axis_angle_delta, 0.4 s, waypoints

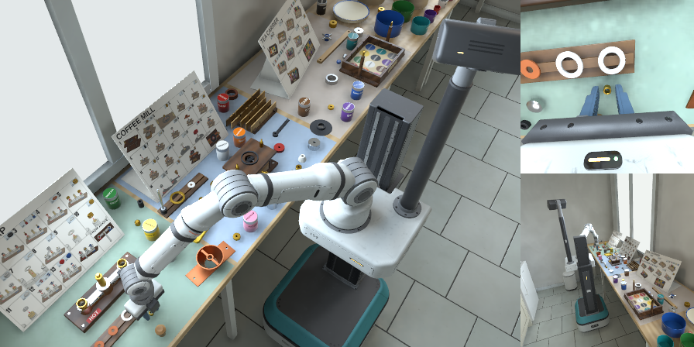R 652 -319 19, 0 0 -100, -100 -1 0, 27. Base. Camera 895 287 1410, -50 -37 -78, -60 80 0

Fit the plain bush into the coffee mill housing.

position: 0.0 0.0 -0.1; rotation: -0.29 0.40 -0.87 0.8; gripper: 2.0
base: 0.0 0.0 0.0
